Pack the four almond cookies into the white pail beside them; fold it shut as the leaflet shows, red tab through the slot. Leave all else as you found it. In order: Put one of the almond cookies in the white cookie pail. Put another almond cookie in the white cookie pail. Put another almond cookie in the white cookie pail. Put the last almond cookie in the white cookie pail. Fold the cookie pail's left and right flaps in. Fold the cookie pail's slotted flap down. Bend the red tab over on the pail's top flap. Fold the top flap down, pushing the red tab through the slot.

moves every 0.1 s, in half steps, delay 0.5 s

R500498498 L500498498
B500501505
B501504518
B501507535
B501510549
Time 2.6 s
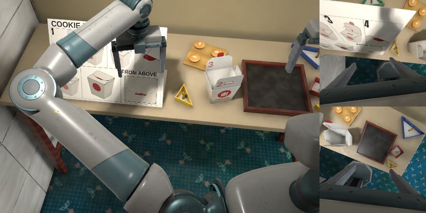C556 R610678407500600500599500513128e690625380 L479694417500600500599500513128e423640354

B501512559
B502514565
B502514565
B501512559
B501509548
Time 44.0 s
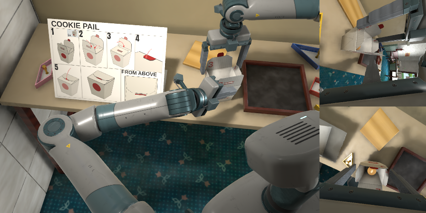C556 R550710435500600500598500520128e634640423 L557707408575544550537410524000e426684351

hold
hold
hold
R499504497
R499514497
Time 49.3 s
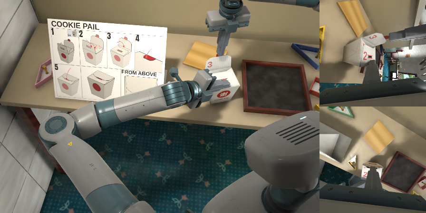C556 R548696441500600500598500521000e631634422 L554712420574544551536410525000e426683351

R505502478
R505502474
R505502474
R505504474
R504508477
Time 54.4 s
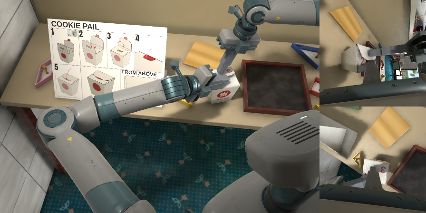C556 R548710431475597495594526521000e649648419 L553710423575544550543411514000e427676352

R500502496e497500501 L499492462
L497490453
L491486448
L483486444
L481486450
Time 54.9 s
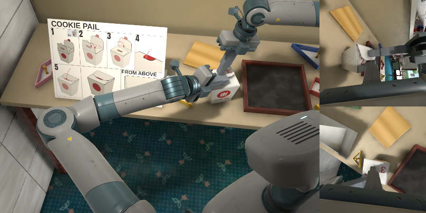C556 R548711431475597495594526521000e649648419 L553710423575544550543411514000e427677352

L483488460
L488490473
hold
hold
hold
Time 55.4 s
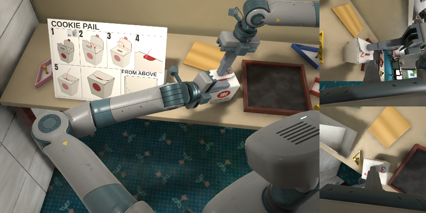C556 R549711431475597495594526521000e649648419 L552708415574544551543411514000e423678349

hold
R500502496
R500506496
R500508496
R499510497
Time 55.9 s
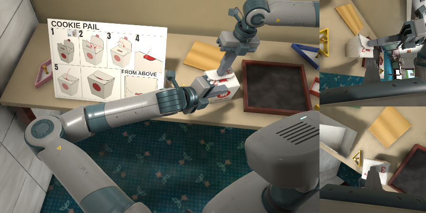C556 R548711431475597495594526521000e649648419 L550706409574544550543411514000e420678346

R499510497500502500500
R499510497
hold
hold
hold
hold
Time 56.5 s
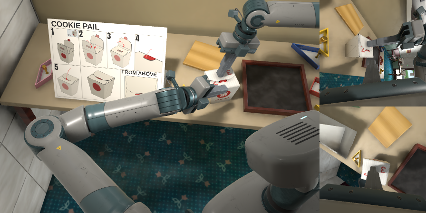C556 R549713430475597495594526521000e649649419 L550706409574544550543411514000e420678346

R500484496 L492486488
R504462495499500497540 L483472479
R520430494502500490540 L472456465
R539404491505500480540e487442490 L463444455e463442461
R559390487507500470540e482428486 L456438447496502505500e460414452
R568390485507498464540e479424484 L448436444491502509540e461386445
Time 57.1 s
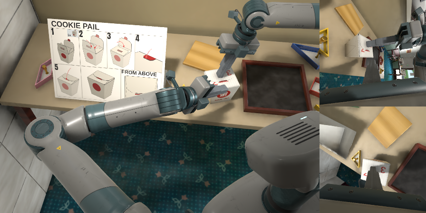C556 R548713430474597495594526520000e649649419 L550706409574544550543411514000e420678346

R563408487507500466540 L440444447481504518540
R551428490505500474539 L437452450474504523540
R532456492504500482500 L435458454470506528540
L438464457470506528540
L451470463474506523540
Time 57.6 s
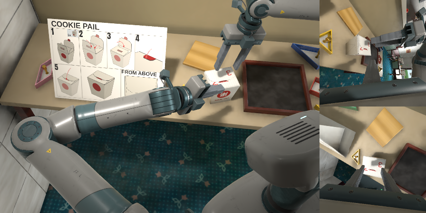C556 R554701430483598497596518520078e649642418 L544698403574544550543411515000e415670340

L465476471479506517540
L480486480487504510520
L490492489
hold
hold
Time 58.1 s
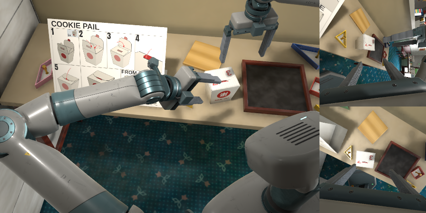C556 R563687428499600500598501521128e646633415 L532689394567562540557422527080e411643329

hold
hold
hold
hold
hold
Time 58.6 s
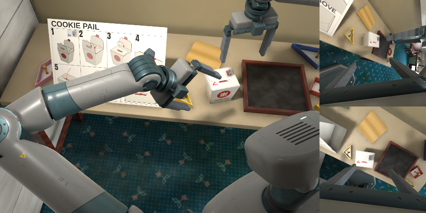C556 R563687428500600500598500521128e646632415 L527686391563571532563429532127e411639327

hold
hold
hold
hold
hold
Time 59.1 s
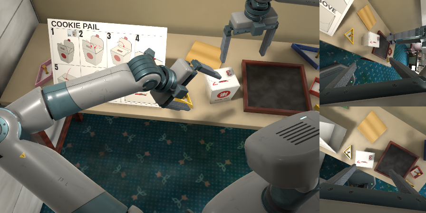C556 R563687428500600500598500521128e646632415 L527686390563571532563429532127e411639327

hold
hold
hold
hold
hold
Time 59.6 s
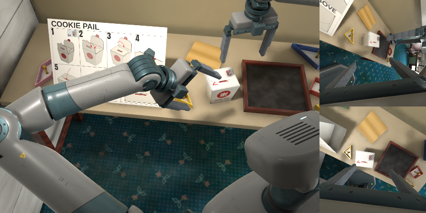C556 R563687428500600500598500521128e646632415 L527686390563571532563429532127e411639327

done
